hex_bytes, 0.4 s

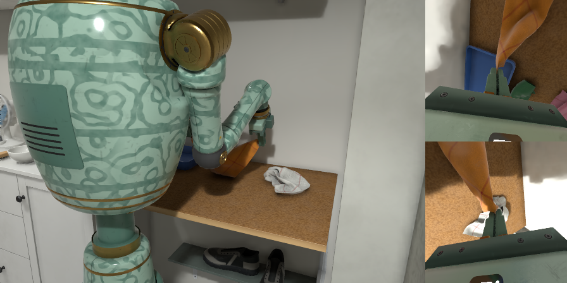R 183 282 1092, 18 89 41, 38 -45 81, 2. L -91 282 1219, 19 90 39, -38 44 -81, 2. Base. Camera 440, 0 25 97, 100 -1 0

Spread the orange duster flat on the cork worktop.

7E25C88D486D8017FFF957F1A2D8D27997F87FDF8D800800800
